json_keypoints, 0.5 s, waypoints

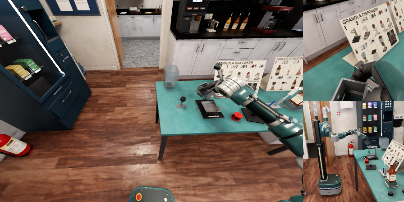R 658 -306 238, 53 37 -76, 57 -82 -1, 60, tips 16 8 125, 24 83 125, 7 83 125, -10 43 56, -22 42 51. Base. Camera 133 1 643, 69 5 -72, 7 -100 0
{"arm": {"points": [594.4, -351.1, 329.4, 634.9, -273.4, 238.2, 680.3, -339.0, 237.4], "thumb": [15.7, 7.9, 124.6], "index": [24.3, 82.6, 125.2], "middle": [6.8, 82.9, 125.1], "ring": [-10.0, 43.0, 55.7], "little": [-22.0, 42.3, 50.8]}, "base": [0.0, 0.0, 0.000]}

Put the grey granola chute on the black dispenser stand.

{"arm": {"points": [602.1, -436.5, 344.0, 672.6, -390.9, 252.3, 683.2, -455.1, 251.7], "thumb": [18.8, 43.9, 117.6], "index": [22.6, 63.7, 122.3], "middle": [6.2, 66.0, 121.2], "ring": [-10.1, 43.3, 55.6], "little": [-21.6, 42.3, 50.7]}, "base": [0.0, -0.1, 0.000]}
